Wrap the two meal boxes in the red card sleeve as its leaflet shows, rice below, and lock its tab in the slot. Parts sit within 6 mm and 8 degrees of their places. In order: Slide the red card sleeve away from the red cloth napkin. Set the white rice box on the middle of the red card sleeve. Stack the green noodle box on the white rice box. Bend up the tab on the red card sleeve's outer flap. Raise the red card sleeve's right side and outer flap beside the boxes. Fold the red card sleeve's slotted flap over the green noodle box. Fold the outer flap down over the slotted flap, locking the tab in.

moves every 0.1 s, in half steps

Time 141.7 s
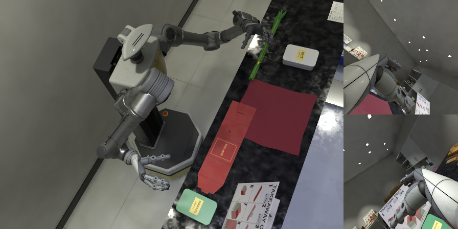C562 R449779335600507499500479402104t509490633i525612635m507613635r489613631e447730398 L550796487474494404411540521103t509510633i525388635m507387635r489387631e498880566

R497498499 L497498499
R497496499 L497494499
R496486500e504490502 L497486499e501488497
R497474502e503476501 L498474501e501476497
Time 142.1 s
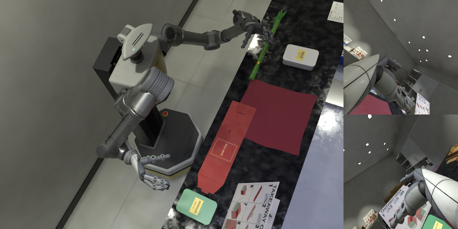C562 R450777335600507499500479402104t509490633i525612635m507613635r489613631e448729399 L550794487474494404411540521103t509510633i525388635m507387635r489387631e498879566

R497462502e503464501 L496462500e501464497
R496454500e503460505 L496452500e503456498
R497448499e504458509 L496446500e507452500
R497452499e504460507 L498452501e504454500
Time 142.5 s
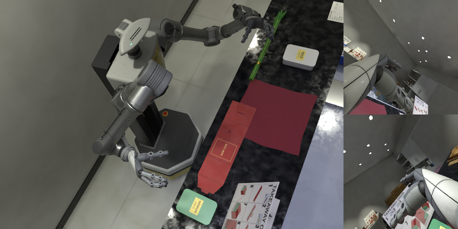C562 R449767335600507499501479402104t509490633i525612635m507613635r489613631e447720400 L550783487474494404411540521103t509510633i525388635m507387635r489387631e498870566

R497454499e505460504 L498456501e503456498
R497456499e504460502 L497456499e502458499
R497458499e504460502 L497456499e502458499
R496462500e503462498 L497458499e500460496
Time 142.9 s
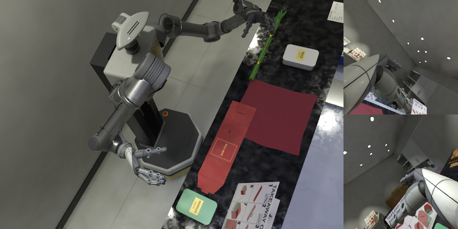C562 R450758335600507499500479402104t509490633i525612635m507613635r489613631e447711400 L550774487474494404411540521103t509510633i525388635m507387635r489387631e499860567

R496460500e503462498 L496458500e500462496
R497460499e503460501 L496458500e501460497
R497456499e504460502 L497456499e502458499
R496456500e504460502 L497456499e502458496
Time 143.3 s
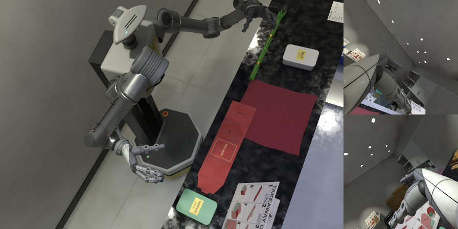C562 R449749335600507499500479402104t509490633i525612635m507613635r489613631e447702400 L550765487474494404411540521103t509510633i525388635m507387635r489387631e499851567

R497458502e504462502 L497458499e501460497
R497460499e504462500 L497460499e501460497
R497460499e504462500 L497458499e501460497
R497466499e504464495 L496464500e497464495
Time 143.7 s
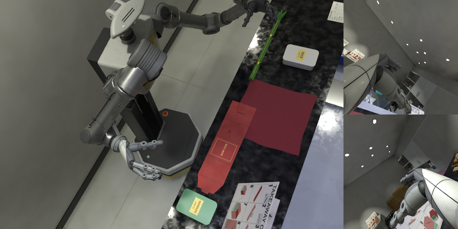C562 R450740335600507499500479402104t509490633i525612635m507613635r489613631e447693400 L550756487474494404411540521103t509510633i525388635m507387635r489387631e499842567

R496476500e503470491 L496474500e494474494
R496488500e503484493 Le497486495
L497496499
hold
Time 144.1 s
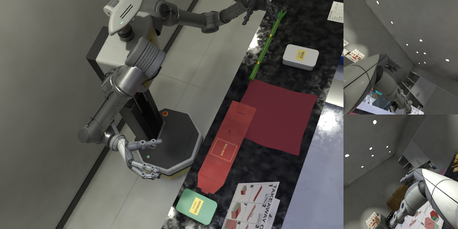C562 R449738335600507499500479402104t509490633i525612635m507613635r489613631e447688398 L550755487474494404411540521103t509510633i525388635m507387635r489387631e497839566

L498496501
hold
hold
B494498492
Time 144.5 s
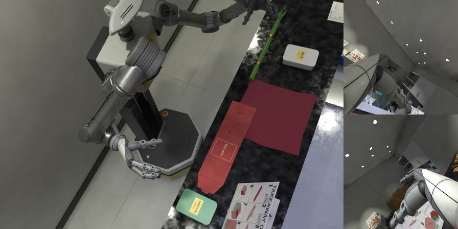C562 R449738335600507499500479402104t509490633i525612635m507613635r489613631e447688398 L550755487474494404411540521103t509510633i525388635m507387635r489387631e497839566

B483494476
B474491463
B472490460
B478492469
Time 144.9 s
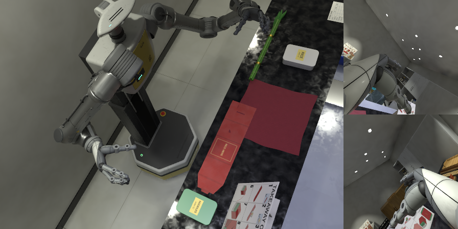C562 R420738330599507488490479403104t509490633i525612635m507613635r489613631e428688393 L536754471464494407414540531103t509510633i525388635m507387635r489387631e495839557

B489496485
hold
hold
hold
